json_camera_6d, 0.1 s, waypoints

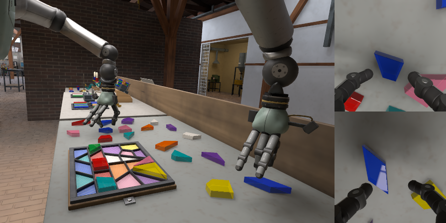R 250 134 547, -8 98 16, -69 6 -72, 52, tips 0 -36 145, 23 102 129, 0 34 147, -23 102 129. L -275 53 985, -7 99 15, 57 -9 82, 51, tips 0 35 145, 23 -102 129, 0 -33 146, -23 -102 129. Base. Camera 298, 5 -98 -19
{"right": {"position": [0.250, 0.134, 0.547], "rotation": [0.718, 0.166, -0.676, -0.692, 0.060, -0.720], "gripper": 0.052, "thumb": [0.000, -0.036, 0.145], "index": [0.023, 0.102, 0.129], "middle": [0.000, 0.034, 0.147], "ring": [-0.023, 0.102, 0.129]}, "left": {"position": [-0.275, 0.053, 0.985], "rotation": [-0.818, -0.140, 0.558, 0.571, -0.087, 0.816], "gripper": 0.051, "thumb": [0.000, 0.035, 0.145], "index": [0.023, -0.102, 0.129], "middle": [0.000, -0.033, 0.146], "ring": [-0.023, -0.102, 0.129]}, "base": [0.000, 0.000, 0.000]}

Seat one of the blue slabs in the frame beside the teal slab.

{"right": {"position": [0.250, 0.134, 0.547], "rotation": [0.723, 0.168, -0.670, -0.686, 0.063, -0.725], "gripper": 0.053, "thumb": [0.000, -0.036, 0.145], "index": [0.023, 0.102, 0.129], "middle": [0.000, 0.034, 0.147], "ring": [-0.023, 0.102, 0.129]}, "left": {"position": [-0.275, 0.060, 0.985], "rotation": [-0.816, -0.138, 0.561, 0.574, -0.080, 0.815], "gripper": 0.051, "thumb": [0.000, 0.035, 0.145], "index": [0.023, -0.102, 0.130], "middle": [0.000, -0.033, 0.146], "ring": [-0.023, -0.102, 0.130]}, "base": [0.000, 0.000, 0.000]}
